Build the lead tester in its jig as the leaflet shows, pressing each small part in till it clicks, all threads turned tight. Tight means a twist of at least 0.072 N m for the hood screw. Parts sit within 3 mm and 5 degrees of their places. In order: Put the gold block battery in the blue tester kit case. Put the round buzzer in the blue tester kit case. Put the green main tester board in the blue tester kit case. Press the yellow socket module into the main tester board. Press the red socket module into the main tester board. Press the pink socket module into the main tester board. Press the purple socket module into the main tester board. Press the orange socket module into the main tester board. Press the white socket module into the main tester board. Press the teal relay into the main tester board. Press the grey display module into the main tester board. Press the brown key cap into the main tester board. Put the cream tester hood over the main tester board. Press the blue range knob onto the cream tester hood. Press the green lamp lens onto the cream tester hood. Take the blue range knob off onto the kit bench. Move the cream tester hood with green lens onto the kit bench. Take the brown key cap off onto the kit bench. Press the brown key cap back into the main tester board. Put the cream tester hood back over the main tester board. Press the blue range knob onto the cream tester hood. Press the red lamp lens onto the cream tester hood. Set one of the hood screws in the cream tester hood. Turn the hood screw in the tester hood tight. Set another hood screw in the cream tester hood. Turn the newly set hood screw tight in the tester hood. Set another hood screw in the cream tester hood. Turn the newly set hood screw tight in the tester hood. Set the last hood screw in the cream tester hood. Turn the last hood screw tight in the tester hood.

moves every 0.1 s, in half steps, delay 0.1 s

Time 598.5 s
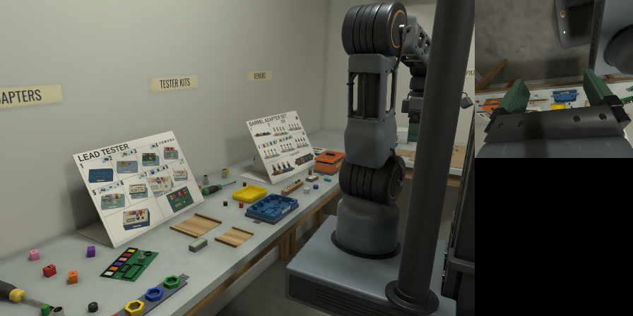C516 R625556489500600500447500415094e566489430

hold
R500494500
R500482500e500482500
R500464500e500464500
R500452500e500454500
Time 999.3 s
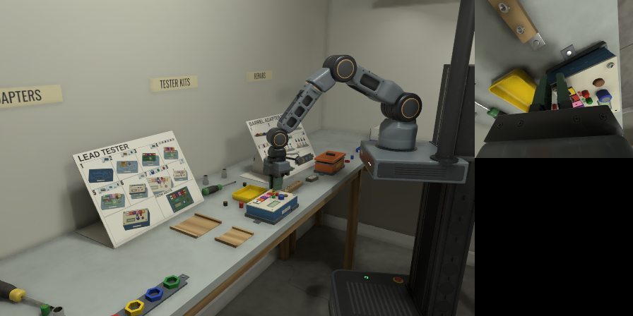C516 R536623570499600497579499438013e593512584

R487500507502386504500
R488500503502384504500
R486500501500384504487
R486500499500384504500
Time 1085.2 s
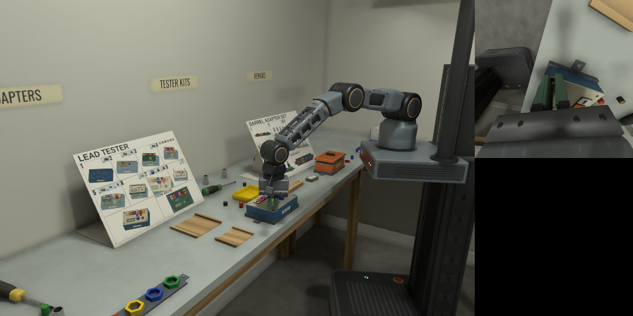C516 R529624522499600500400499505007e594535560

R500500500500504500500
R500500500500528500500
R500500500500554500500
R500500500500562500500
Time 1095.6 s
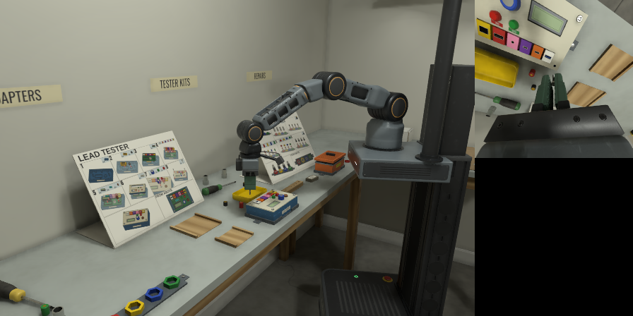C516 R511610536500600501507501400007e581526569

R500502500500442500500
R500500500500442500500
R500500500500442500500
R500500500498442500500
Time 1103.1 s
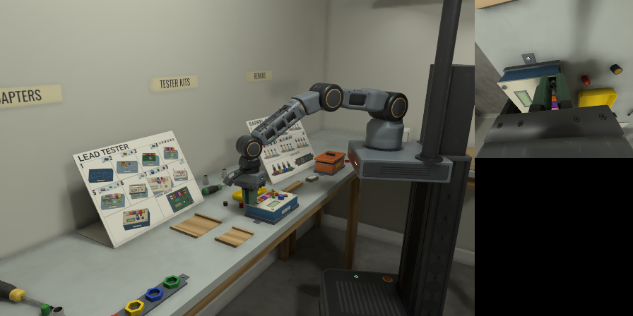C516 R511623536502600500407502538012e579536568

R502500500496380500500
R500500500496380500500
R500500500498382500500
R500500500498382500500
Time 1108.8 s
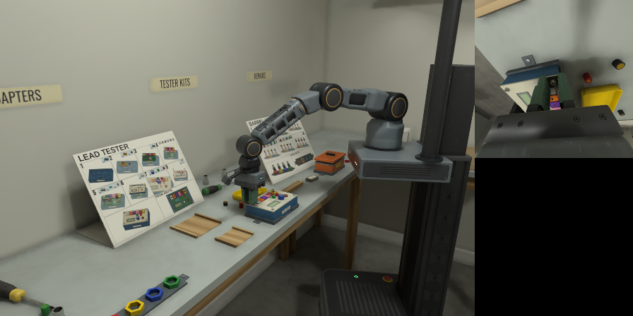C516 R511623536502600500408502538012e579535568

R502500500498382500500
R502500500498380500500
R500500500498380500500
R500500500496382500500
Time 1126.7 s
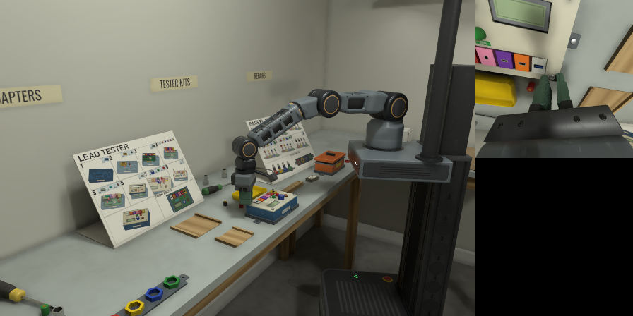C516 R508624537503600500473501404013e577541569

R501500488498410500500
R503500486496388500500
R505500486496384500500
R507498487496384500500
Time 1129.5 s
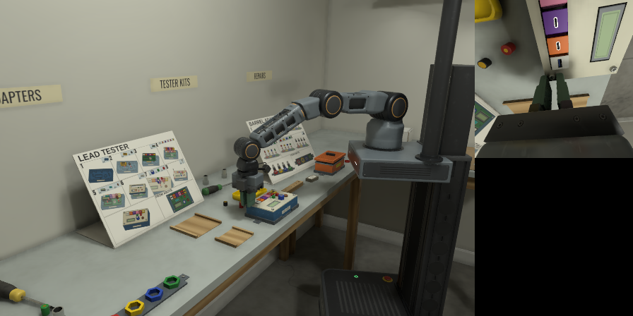C516 R510624532502600501593498464013e579540566

hold
hold
R500498500500500500500
hold
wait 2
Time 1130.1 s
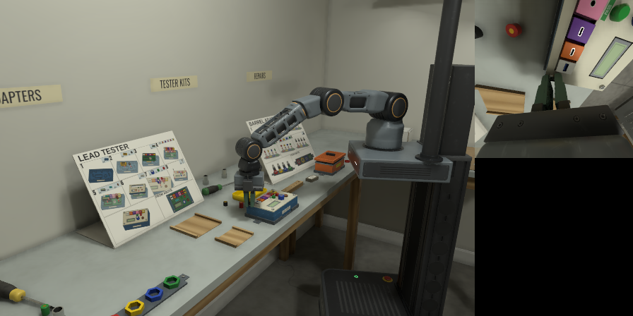C516 R511624532502600500599498484008e579539566

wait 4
R500496500
hold
hold
hold
R494498504502548500500
R490498505502594500500
R489498509502614500500
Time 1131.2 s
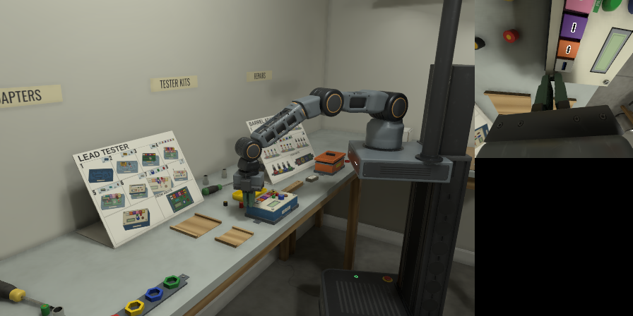C516 R510624532502600500588498452008e578541566

R489498511504614500500
R491498513504614498500
R493498513504616500510
R497498514504616502505
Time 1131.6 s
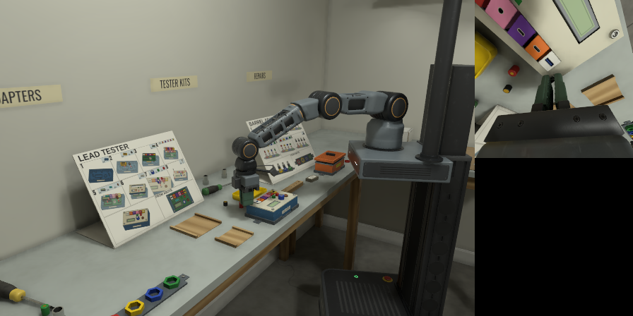C516 R508624535503600500511500401008e578542568

R499496514504606500500
R501496510502568500500
R502500504502518500500
R500502494500456500500
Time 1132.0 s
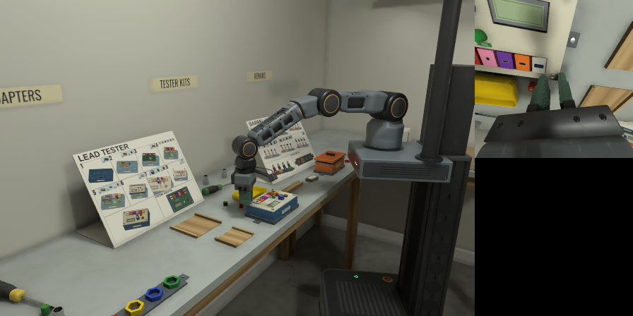C516 R508623537502600500473501404013e578540569

R501502488498410500500
R503500486496390500500
R505500486496386500500
R507500489498384500500
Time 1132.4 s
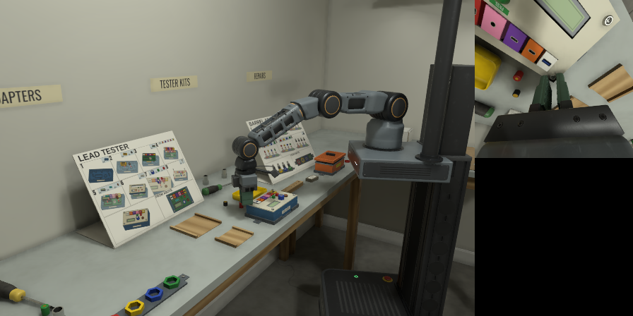C516 R508623534502600500553499415013e578542567

R509500489498384500487
R511500491498384500500
R512500495498392500500
R508498499498432500500
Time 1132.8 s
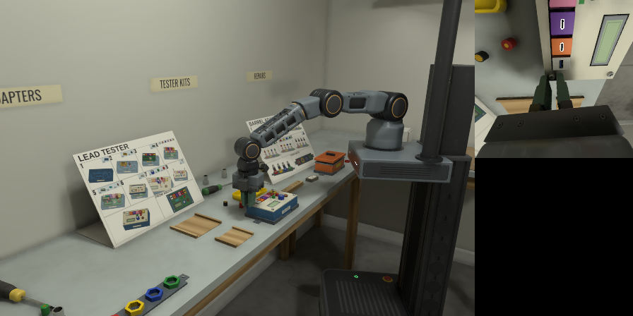C516 R511623532502600501598498479008e579540566

R502498500500482500500
R494498502500544500500
R490498505502590500500
R489498509502612500500
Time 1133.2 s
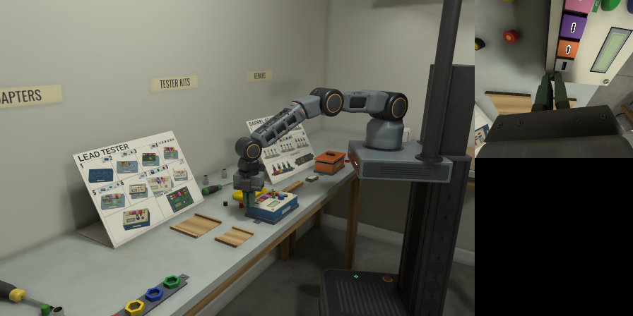C516 R509624533502600500582499443007e579540566

R489498511502614500500
R491498511502616500500
R493498513504616500510
R497498514504614500505
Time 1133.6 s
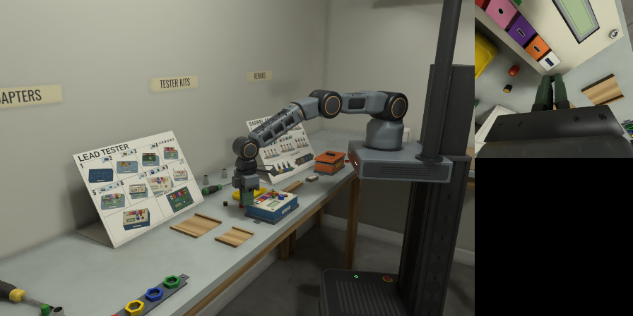C516 R508624535502600500511500401007e578542568

R499498514504606500500
R501500510502568500500
R502500502500518500500
R500500494500458500500
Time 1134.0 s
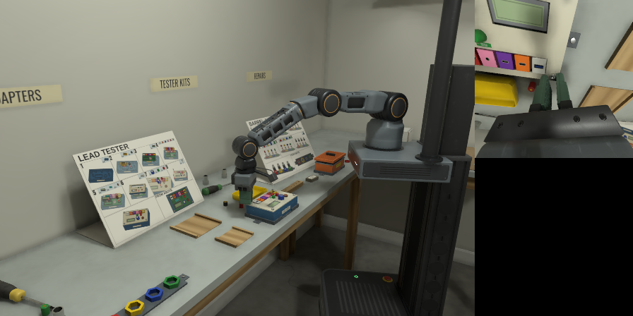C516 R508623537502600500476501403012e578540569

R499500490498410500500
R501500486498388500500
R505500486498384500500
R509500487498384500500
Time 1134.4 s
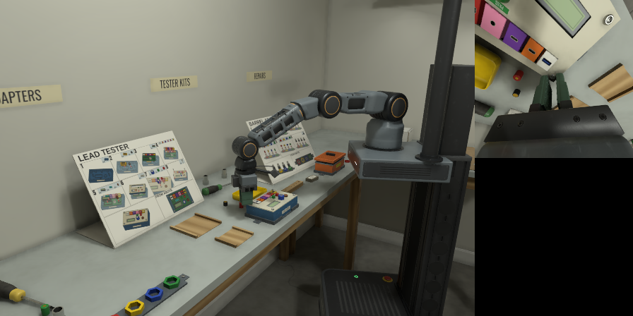C516 R508623534502600501554500416012e578542567

R509500489496384498488
R511500493496384498500
R512500495498392500500
R508498497498432500500
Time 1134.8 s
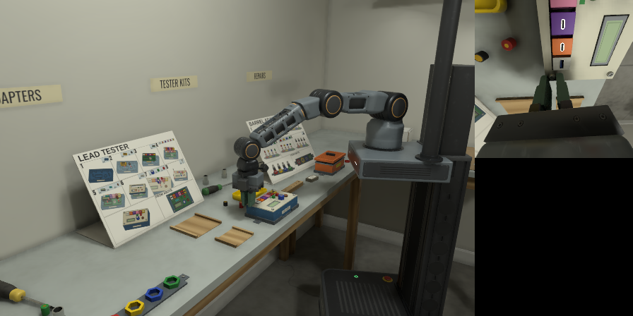C516 R511623532502600501598498479010e579540566

hold
R500500500500496500500
hold
hold
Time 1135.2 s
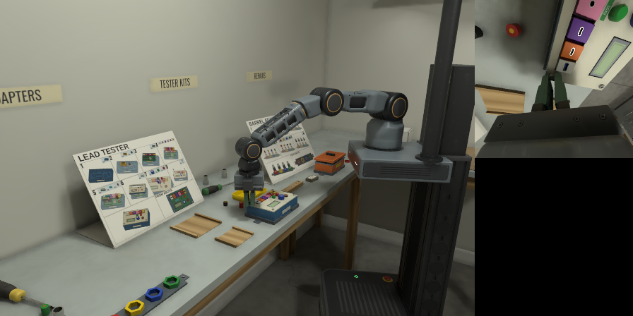C516 R511623532503600501599497484007e579539566

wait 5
R498502500
hold
hold
R494502504500548500500
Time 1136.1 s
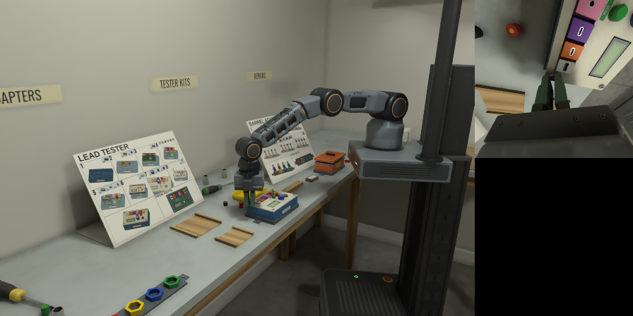C516 R511623532503600501599497484007e579540566

R490502505502594500500
R487502509504614500500
R489502511504616500500
R491502513504616502500
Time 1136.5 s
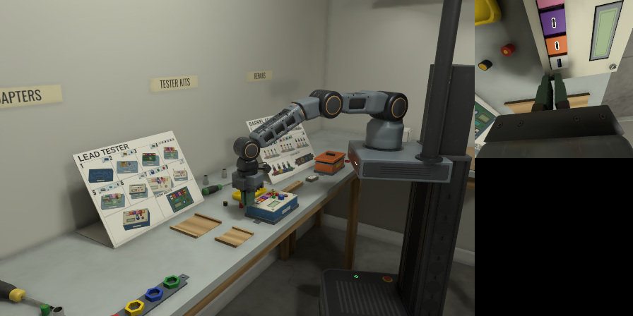C516 R509623533503600500568498427007e578542567

R493502513504614502510
R497502516504614500505
R499502514504608500500
R499502510502568500500
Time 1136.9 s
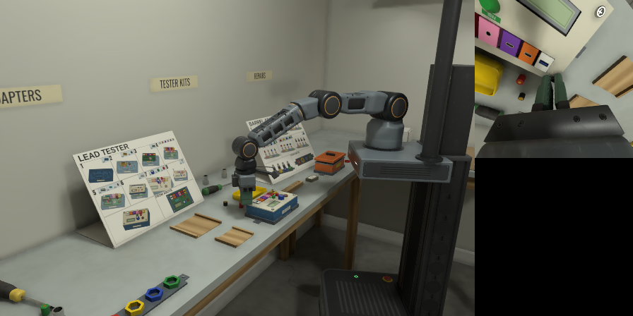C516 R508624536503600500491500400011e577541568

R500500502500518500500
R500498494500458500500
R501500488498410500500
R503500486498388500500
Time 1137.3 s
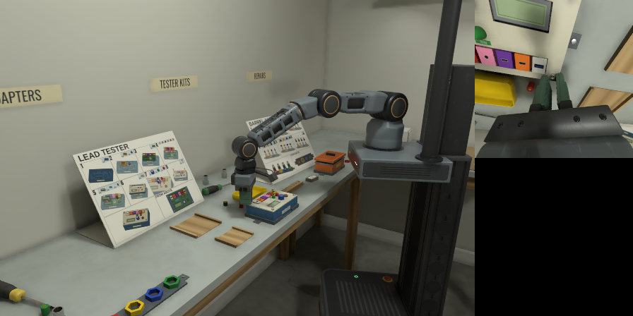C516 R508624536503600500503500400012e578542568

R505500486496384500500
R505498486496384500500
R509500489496384500488
R511500493498384500500
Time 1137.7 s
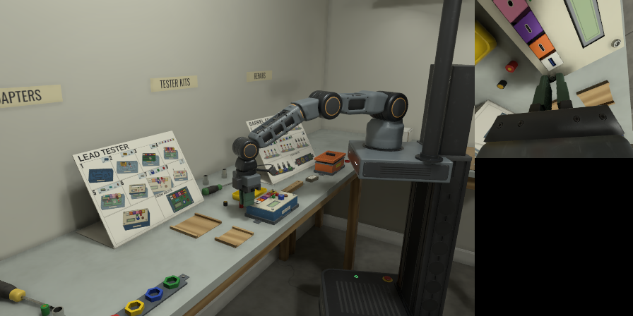C516 R509624533503600500570498429012e578542567

R510500495498392500500
R508500499498432500500
hold
hold
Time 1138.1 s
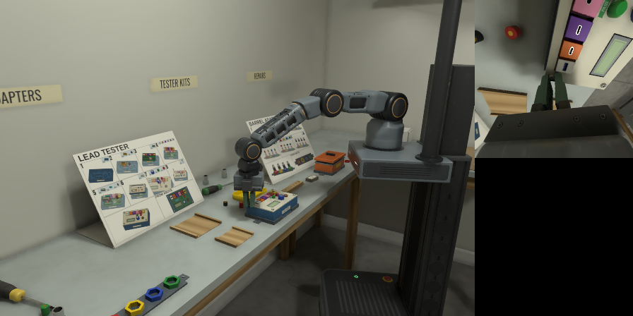C516 R511624532502600501599498483008e579540566

R500500500500500500500
hold
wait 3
R494500502500548500500
R490500505502594500500
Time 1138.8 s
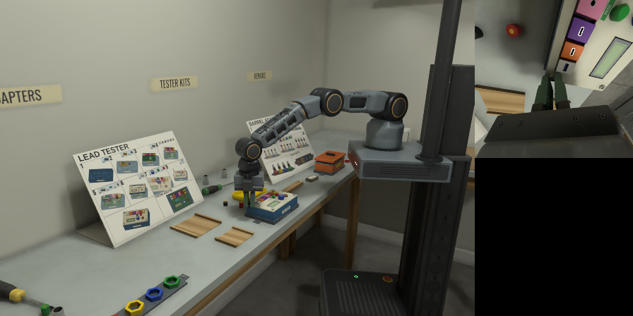C516 R510624532503600500596498471007e579540566

R487500509504614500500
R489500511504614500500
R493500513504614500500
R495500514504616500510
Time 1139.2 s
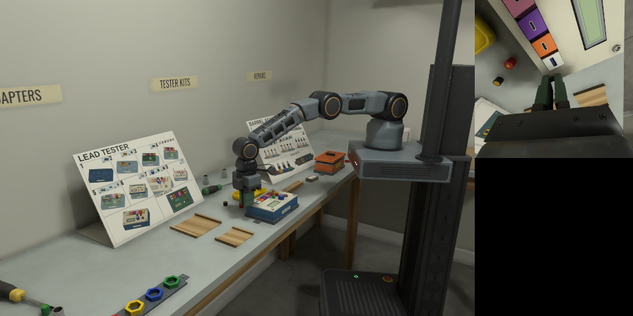C516 R508624534503600500532499405007e578543567

R497500516504616500505
R499500514504606502500
R501500510504568500500
R500500504502518500500
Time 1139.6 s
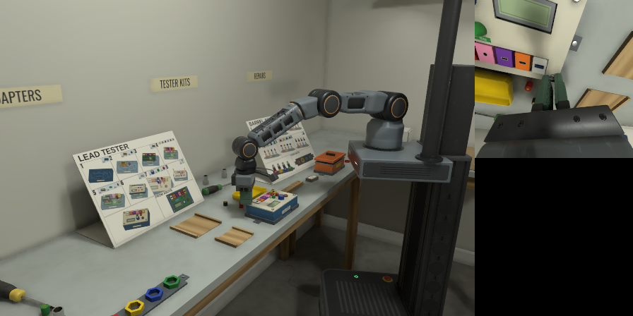C516 R508624537503600500471501404012e577541569

R500500494500456500500
R501500488498410500500
R501500486498388500500
R503500486496384500500
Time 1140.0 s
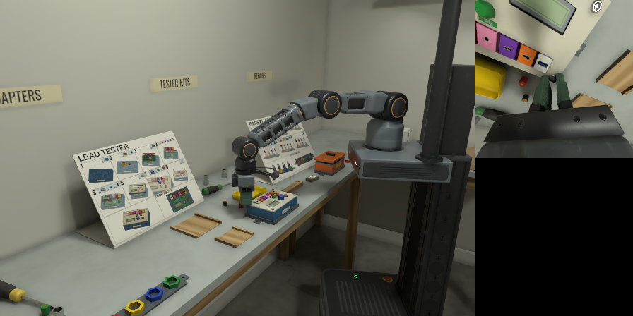C516 R508624535502600501525500403012e578542568

R507498487496384500500
R509500489498386500488
R511500493498384500500
R512500495496392500500
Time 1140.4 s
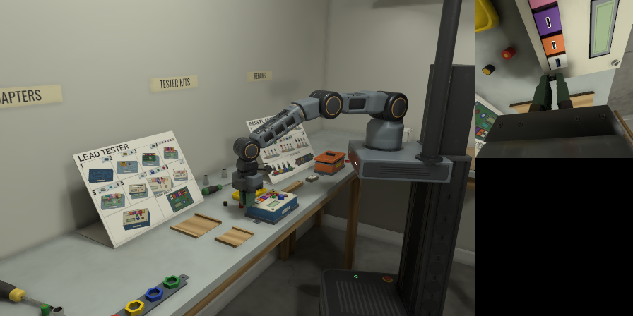C516 R510624532502600501593498464012e578541566

R508500497498432500500
R504500498500476500500
R500500500500496500500
hold
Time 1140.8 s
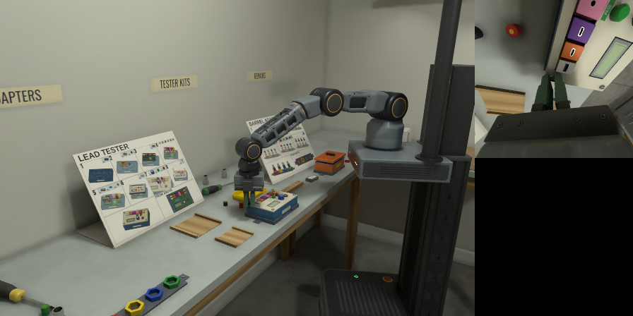C516 R511624532502600501599498484008e579539566

hold
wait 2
R494500502500548500500
R490500505502594500500
R487500507504614500500
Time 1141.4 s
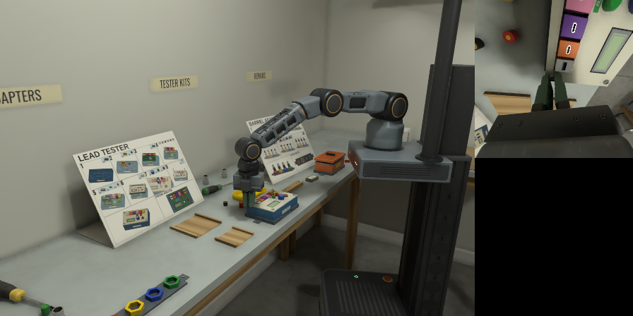C516 R509624533503600500582498443008e578541566

R489500511504614500500
R493500513504616500500
R495500514504610500510
R497500512502584500505
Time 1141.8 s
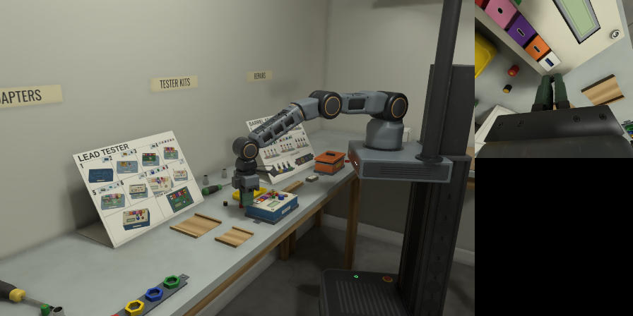C516 R508624535502600500516500401007e578542568

R499500508502556500500
R500500506502542498500
R500500506502538498500
R502500506502536500500
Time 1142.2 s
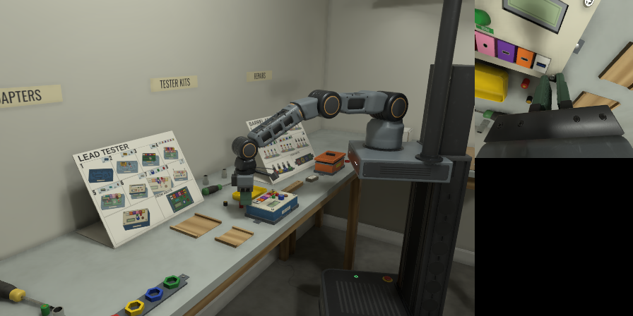C516 R508624536503600500487501401013e577542568

R502498504502534502500
R502500502500522500500
R500500500500500500500
R498500496498454500500
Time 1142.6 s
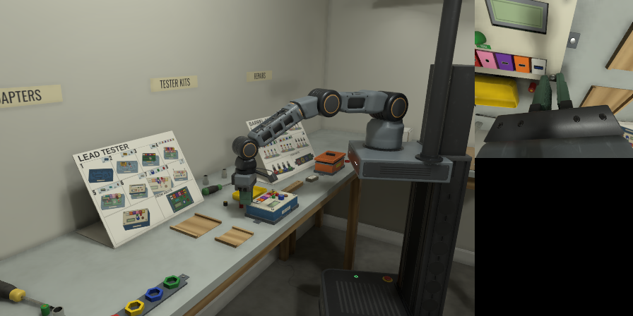C516 R508624537502600500473501404013e577541569

R499500490498410500500
R503500486498388500500
R505500486498384500500
R507498487496384500500
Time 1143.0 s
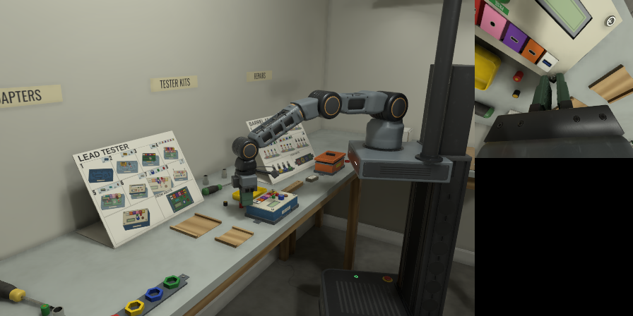C516 R508624534502600501545500411013e578542567

R509500489496386500487
R511500491498384500500
R512500495498392500500
R508500497498432500500
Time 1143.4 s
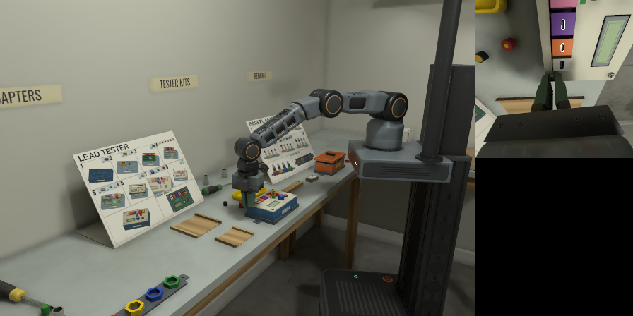C516 R510624532502600500598498479007e579540566

hold
R500500500500496500500
hold
hold
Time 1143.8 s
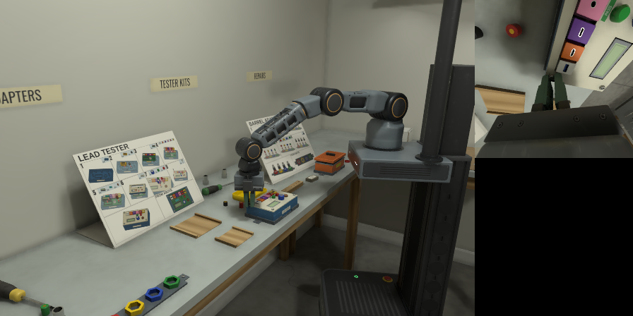C516 R511624532502600500599498484007e579539566

R494500502502548500500
R490500505502596500500
R487500509502614500500
R489500511502614500500
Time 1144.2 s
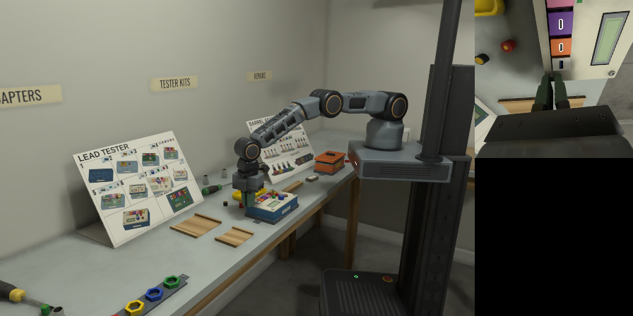C516 R509624533502600500568498427007e578542567

R491500513504614500500
R495500514504616500510
R497500516504616500505
R499500514504608498500
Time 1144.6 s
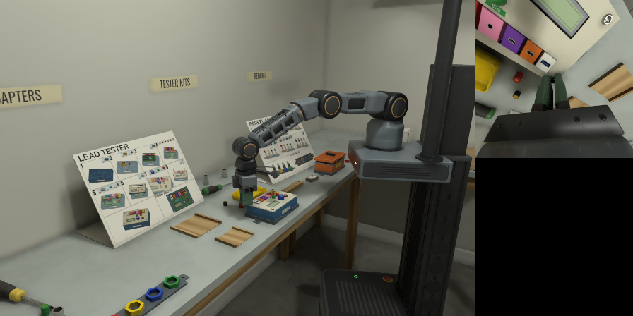C516 R508624535502600500501500400007e578541568

R499500510502568498500
R500500504502518500500
R500500496500456500500
R501500488498410500500
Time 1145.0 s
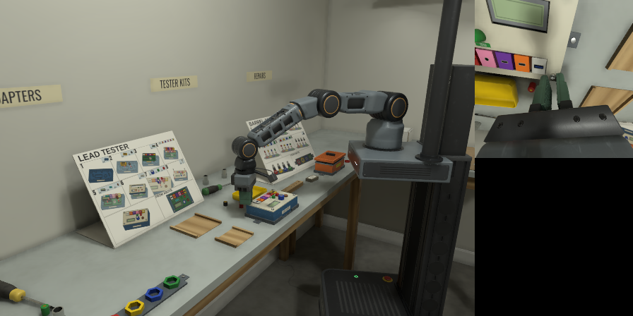C516 R508624536503600500493501400012e577542568

R503500486496388500500
R505498486496384500500
R507498487498384500500
R509500489498386500488
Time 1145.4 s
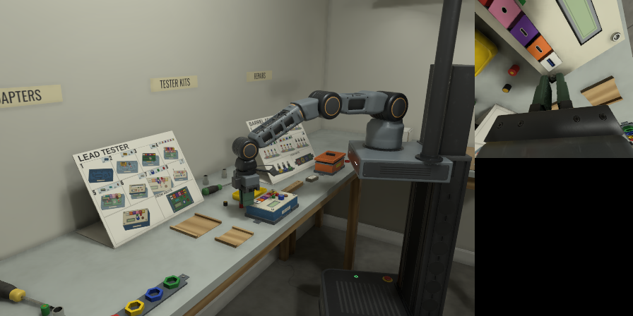C516 R509624533503600501570499429012e578542567

R511500491496386500500
R510500495496392500500
R508500499498430500500
hold
